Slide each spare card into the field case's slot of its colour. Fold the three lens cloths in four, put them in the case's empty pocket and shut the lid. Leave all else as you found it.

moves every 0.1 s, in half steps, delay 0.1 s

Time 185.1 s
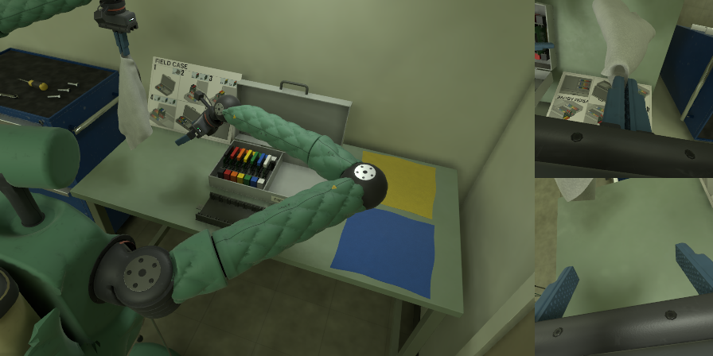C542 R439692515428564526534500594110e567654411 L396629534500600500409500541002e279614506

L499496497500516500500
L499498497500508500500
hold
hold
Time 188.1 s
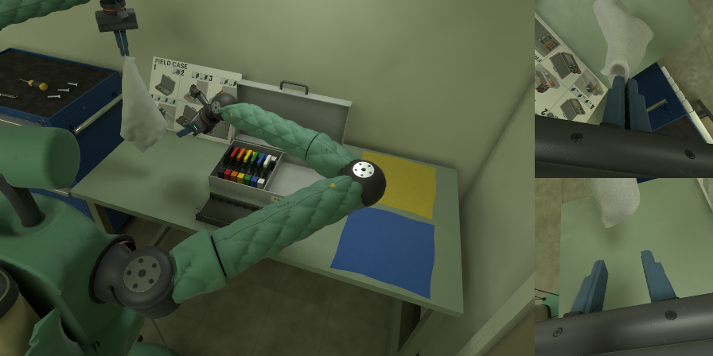C542 R436690515427563526534500594039e566653412 L396629534500600500407500463002e278607501

R494494498 L499498497500460500500e509490499
R494494498 L499498497500460500500
R494494498499500502500 L499496497500460500500
R495494496 L499498497500460500500e510490497
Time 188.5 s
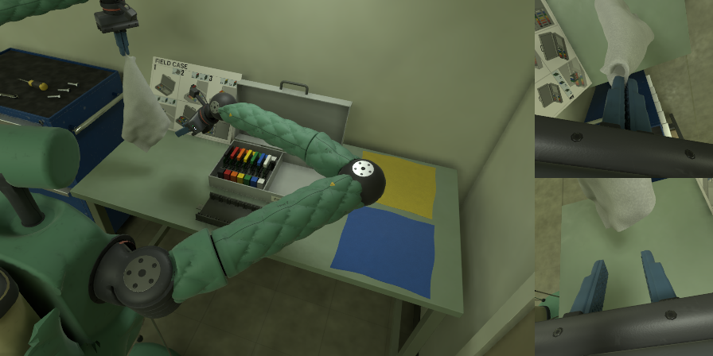C542 R435689515427563527534500594039e566653413 L396629533500600500422500438002e278604499

R494494498 L499496497500460500500
R494492498 L499496496500460500500
R494492498 L499498497500460500500e510490497
R494494498502500501500 L499498497502460501500
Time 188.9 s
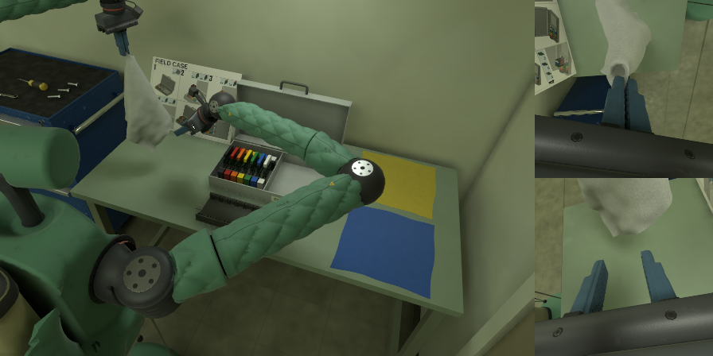C542 R434688515426562526534500594039e566653413 L396629533500600499442499418002e278602497

R495494496 L499496497502460501500
R495494496 L501496496500460500500e511488498
R494492498 L501498498500462500500
R492494497 L499498497500460500500
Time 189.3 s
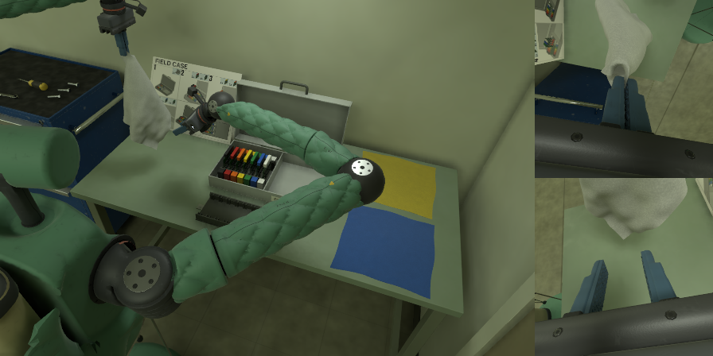C542 R433687515426562527534500594039e566652413 L396629533499600500468500405002e278599494

R494494498499500502500 L499498497500460500500e510490495
R494494498 L499496497500460500500
R494494498 L499496497500460500500
R494492498502500501500 L499496497500460500500e512488496
